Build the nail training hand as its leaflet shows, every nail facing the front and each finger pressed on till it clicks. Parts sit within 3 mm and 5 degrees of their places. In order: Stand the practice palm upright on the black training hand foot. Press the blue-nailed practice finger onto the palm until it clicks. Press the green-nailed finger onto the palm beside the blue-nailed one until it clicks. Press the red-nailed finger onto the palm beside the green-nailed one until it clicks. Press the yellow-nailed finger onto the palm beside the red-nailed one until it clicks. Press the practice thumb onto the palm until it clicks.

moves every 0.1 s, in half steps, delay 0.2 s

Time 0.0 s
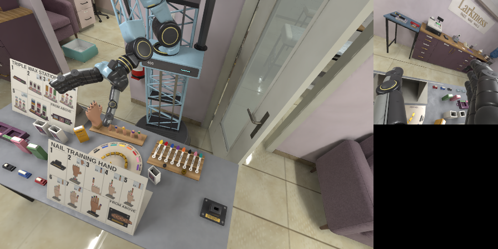C549 R432609355448533421417460538152t500408676i530590678m500590678r470590678e433493470

hold
R500496500
R500486500e500488500
R500474500e499474498
R500460500e499460498
R500452500e506452504
R501444502e513446509
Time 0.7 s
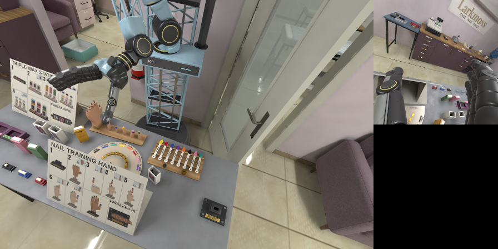C549 R432605355448533421417460538152t500408676i530590678m500590678r470590678e433490470

R501448502e508450507
R500452500e501454502
R499456498e497456499
R499456498e499456498
R500456500e500456500
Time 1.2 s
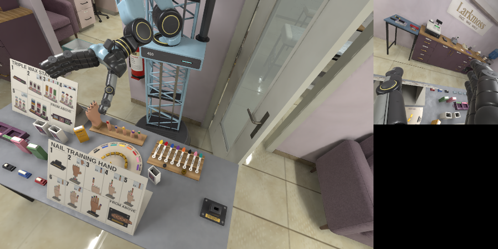C549 R432592355448533421417460538152t500408676i530590678m500590678r470590678e435478471

R501456502e501456502
R498458501e497458499
R500458500e499456498
R500456500e499456498
R500454500e500456500
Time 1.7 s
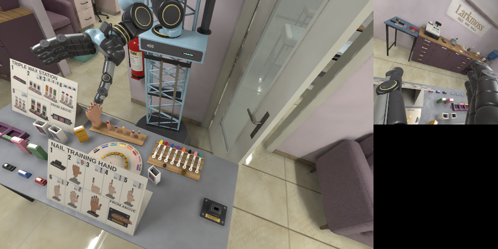C549 R432581355448533421417460538152t500408676i530590678m500590678r470590678e435467471

R500456500e498456501
R500460500e497460497
R500468500e489466490
R500480500e486478489
hold
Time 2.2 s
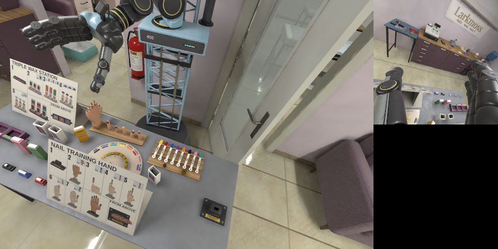C549 R432570355448533421417460538152t500408676i530590678m500590678r470590678e434456471

hold
hold
hold
hold
hold
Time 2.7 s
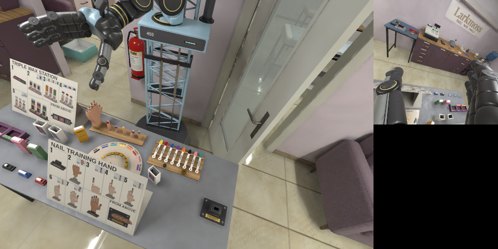C549 R432569355448533421417460538152t500408676i530590678m500590678r470590678e433453470

B500500504
B499500511
B498500520
B497500528
R503498501 B497500537
B496500545
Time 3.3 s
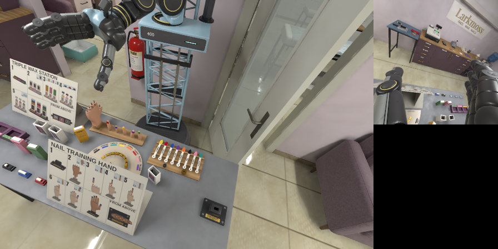C549 R436569354450533420416460536152t500408676i530590678m500590678r470590678e434453468

R504500499 B495500552
B494500559
B494500565
B493500571
B493500575
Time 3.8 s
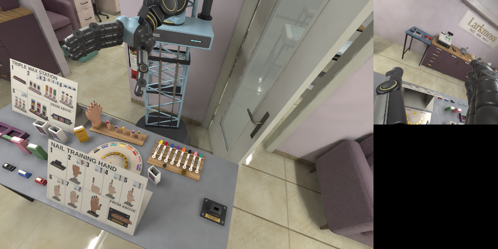C549 R464569350464533413411460522152t500408676i530590678m500590678r470590678e443453462

R502498502 B493499579
B492499582
R502500500 B492499583
B492499583
B492499583
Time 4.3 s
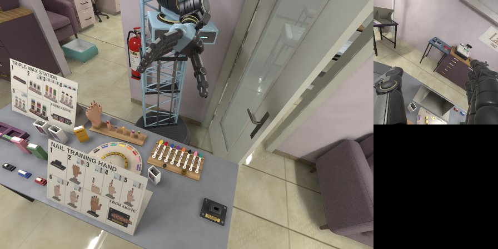C549 R509569352488533407408460498152t500408676i530590678m500590678r470590678e459453455

B492499583
B493499581
B493499577
B493499573
B493500568
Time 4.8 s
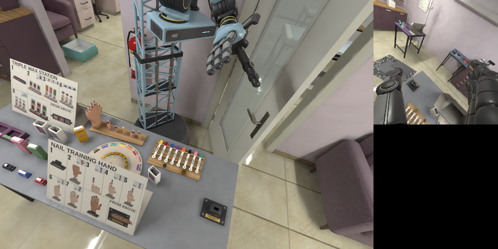C549 R556569369515533407413460472152t500408676i530590678m500590678r470590678e478453452

B494500562
R498500499 B495500556
B496500550
B496500542
R498500499 B497500534
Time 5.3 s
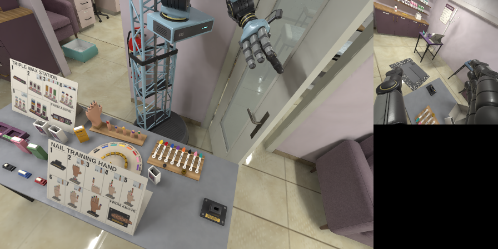C549 R586569389534533412421460454152t500408676i530590678m500590678r470590678e494453454

B497500525
B498500516
R497500498
B505500496
B513500484
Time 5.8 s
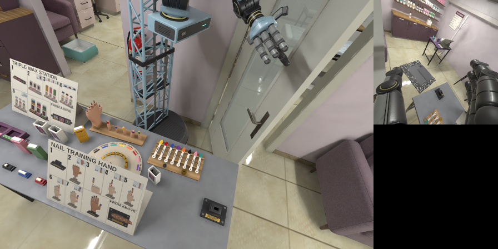C549 R602569404546533417428460444152t500408676i530590678m500590678r470590678e500453457

B523499470
R504502495 B532499458
R499500494 B541498447
B549497438
B555496430
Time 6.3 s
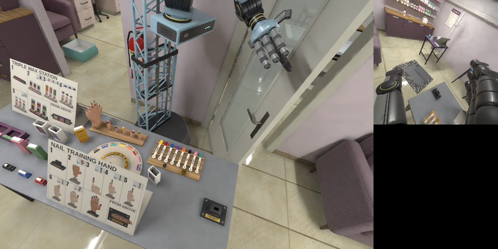C549 R598568391540533414424460449152t500408676i530590678m500590678r470590678e501453451

B558496427
B559496425
R497500501 B560496425
B558496427
B554496431
